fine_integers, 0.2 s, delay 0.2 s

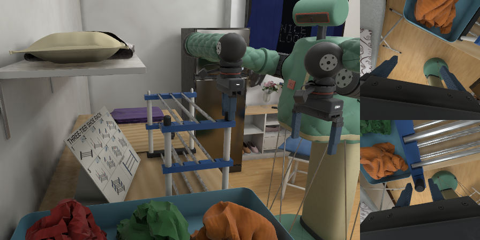R 659 325 325, 0 0 -100, -6 -100 0, 42. L 529 562 305, 0 0 -100, 13 -99 0, 110. Base. Camera 1060 1151 590, -27 -92 -30, -96 28 -1
65880,32548,32491,31386,-877,-6,4183,52885,56241,30539,31345,1970,-15,11000,0,0,0

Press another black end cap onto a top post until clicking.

65895,32587,33303,31378,-878,-4,4183,52879,56236,30535,31339,1969,-19,11000,2,1,3
